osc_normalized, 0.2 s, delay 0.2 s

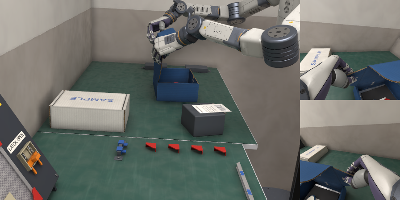R 632 -240 203, -1 67 -74, 100 4 3, 1, tips 15 35 124, 21 52 125, 4 52 125, -13 52 122, -27 56 109. L 604 86 203, 10 -66 -74, -99 -13 -3, 2, tips 15 -35 125, 21 -52 126, 4 -52 126, -13 -55 121, -28 -54 110. Camera 615 1524 520, 2 -94 -33, -100 -3 5

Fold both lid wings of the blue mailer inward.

[-0.046, 0.008, -0.006, 0.004, 0.012, -0.237, 1.00, 0.011, 0.075, -0.024, -0.006, -0.041, -0.014, 0.001, -0.018, -0.006, 0.004, 0.001, -0.009, 0.000, 0.000, 0.000, -0.040, -0.013, 0.001, -0.013, 0.000, 0.232, 0.99, 0.012, -0.084, -0.025, -0.006, 0.042, -0.014, -0.001, 0.014, -0.010, 0.005, -0.016, -0.003, 0.001, 0.011, 0.000]
